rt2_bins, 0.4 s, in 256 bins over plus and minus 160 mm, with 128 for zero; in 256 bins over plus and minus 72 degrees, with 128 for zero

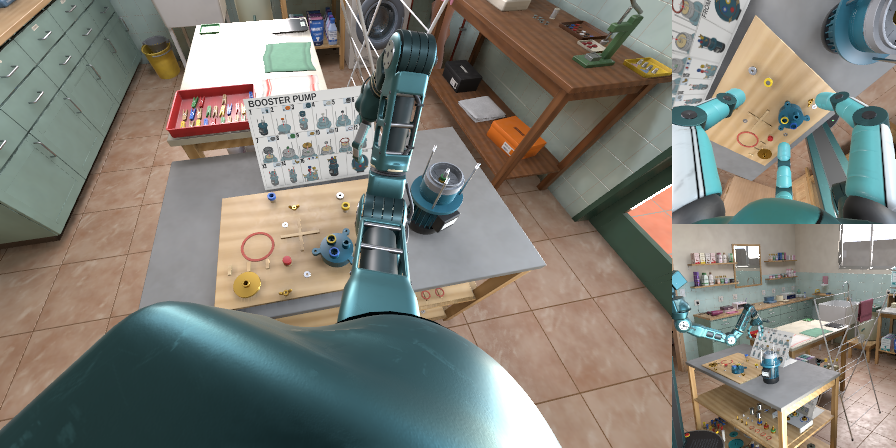R 551 247 300, 1 0 -100, -59 -81 0, 89, tips 0 -59 153, 43 25 153, -44 25 153. Base. Head 34 57. Camera 88 40 725, 45 31 -84, 56 -83 0

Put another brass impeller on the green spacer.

0 88 188 122 128 128 146 157 128 138 126 117 122 115 138 122 116 128 128 128 128 128
